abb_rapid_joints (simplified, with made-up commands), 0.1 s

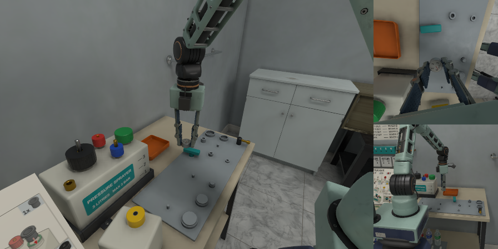R joints -7 29 -29 107 18 49 40, 479 -128 899, -1 0 -100, -94 -33 1, 32. Torso joints 313. Base. Camera 224 315 1232, 44 -76 -47, -86 -51 3
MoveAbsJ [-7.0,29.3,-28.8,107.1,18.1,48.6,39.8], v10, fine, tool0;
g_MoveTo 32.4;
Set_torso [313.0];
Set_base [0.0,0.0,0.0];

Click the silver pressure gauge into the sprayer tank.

MoveAbsJ [-13.4,27.9,-28.7,104.4,16.8,52.4,47.7], v400, fine, tool0;
g_MoveTo 21.4;
Set_base [-0.1,-0.1,0.0];
